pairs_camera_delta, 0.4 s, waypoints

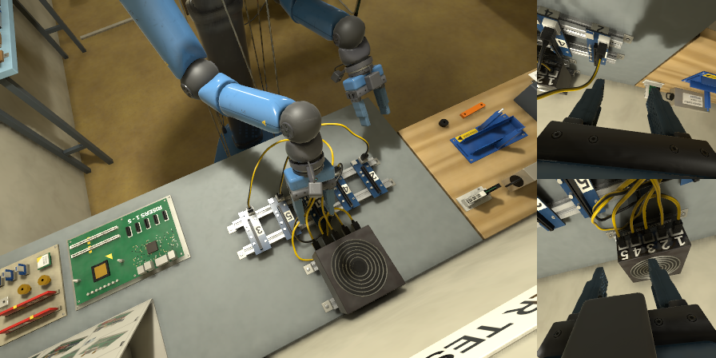R 107 75 617, 22 80 56, 95 -30 6, 60. L 294 -175 745, 43 83 35, 84 -51 18, 60. Base. Camera 777, -7 -40 -91

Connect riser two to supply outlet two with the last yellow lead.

R: position x=-103 y=+26 z=-15 rotation rx=+0.7 ry=+3.9 rz=+9.6 | L: position x=+38 y=-26 z=-14 rotation rx=-0.4 ry=-2.4 rz=-6.1 | base forward=+0 left=+0 turn_left=+0.0
